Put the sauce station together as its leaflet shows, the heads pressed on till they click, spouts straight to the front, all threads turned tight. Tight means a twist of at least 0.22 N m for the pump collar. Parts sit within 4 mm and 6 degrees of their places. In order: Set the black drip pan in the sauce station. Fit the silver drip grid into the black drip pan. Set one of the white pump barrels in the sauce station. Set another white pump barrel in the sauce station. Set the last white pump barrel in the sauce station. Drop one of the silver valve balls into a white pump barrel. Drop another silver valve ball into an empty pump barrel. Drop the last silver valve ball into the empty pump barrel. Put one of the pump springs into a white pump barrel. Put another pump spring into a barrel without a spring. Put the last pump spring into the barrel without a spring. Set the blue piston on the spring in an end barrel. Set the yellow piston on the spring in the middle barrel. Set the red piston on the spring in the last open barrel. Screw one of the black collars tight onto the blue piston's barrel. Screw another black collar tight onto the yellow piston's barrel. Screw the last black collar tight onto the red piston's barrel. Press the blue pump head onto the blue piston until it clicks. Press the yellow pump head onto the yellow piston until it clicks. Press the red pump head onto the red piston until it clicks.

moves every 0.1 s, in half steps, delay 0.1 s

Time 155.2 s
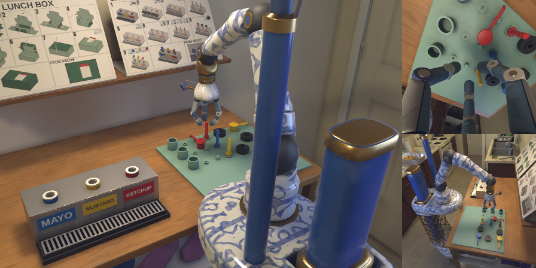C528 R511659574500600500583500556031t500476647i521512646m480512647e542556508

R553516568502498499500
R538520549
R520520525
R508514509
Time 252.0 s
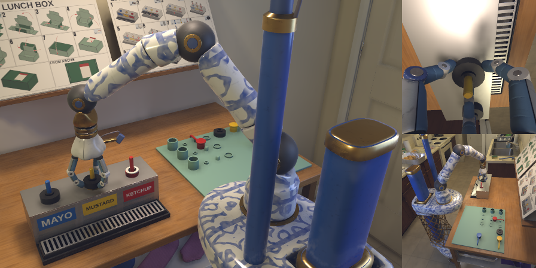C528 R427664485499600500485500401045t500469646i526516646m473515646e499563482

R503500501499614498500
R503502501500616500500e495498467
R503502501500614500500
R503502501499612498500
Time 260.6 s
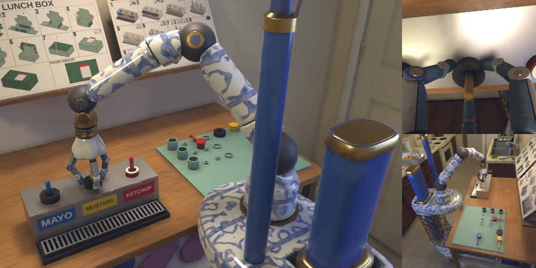C528 R427664485500600500600500495047t500468647i527515647m473516647e500566493

R502500499500546500500i485492494
R500500500500586500500m513492495
R500500500500606500500
R500500500499610498500
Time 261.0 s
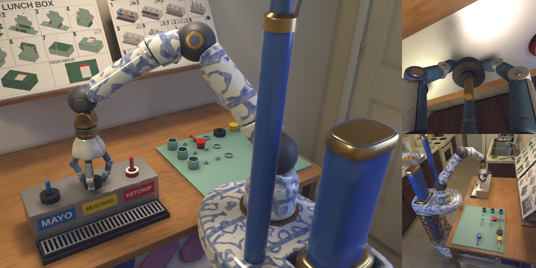C528 R427665485500600500589501455045t500469646i527515646m474515646e500565491

R502500499499610498500
R503500501500610500500
R503500501500612500500
R503500501499612498500
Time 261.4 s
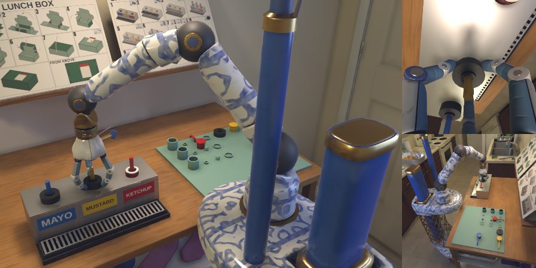C528 R427665485499600500530501404045t500469646i526515646m473515646e499563485

R501500502499610498500
R503500501500610500500
R502500499500610500500
R503500501499612498500
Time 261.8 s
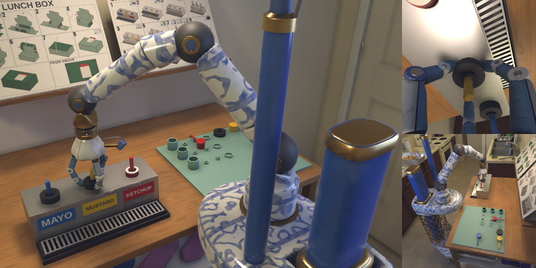C528 R427665485499600500451500413045t500469646i526516646m473515646e499562480

R503500501499612498500
R503502501499610498500e493502468
R503502501499610498500
R503500501499610498500
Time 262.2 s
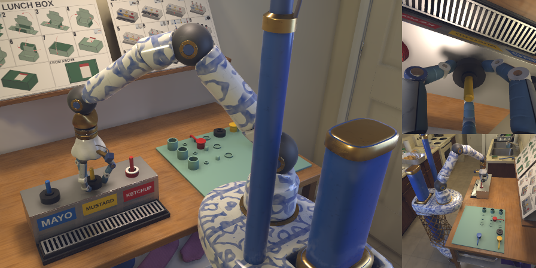C528 R427665485500600500403500475045t500470646i526516646m473516646e498562474

R503502501501612497500t500509497i487491495m514493495
R503502501501612497500
R503502501500610500500
R503502501500610500500
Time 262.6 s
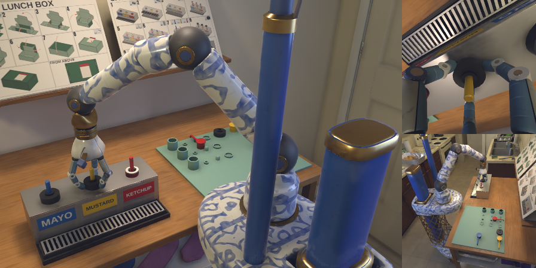C528 R427665485500600500415500553045t500470646i527515646m474516646e496563468

R503502501499610498500
R503502501499610498500
R503502501500610500500
R502502499502610499500i484493494m512492495
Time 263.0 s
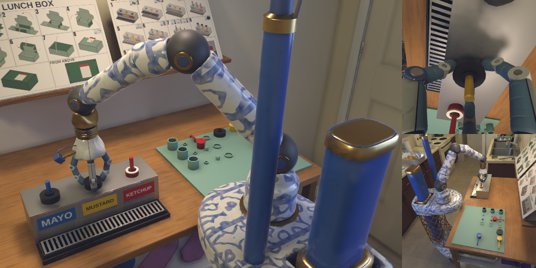C528 R427665485500600499479501598045t500469646i528515647m475516646e495563464

R502502499499612498500e490510468
R501502502499612498500
R501502502500610500500
R503502501502610499500
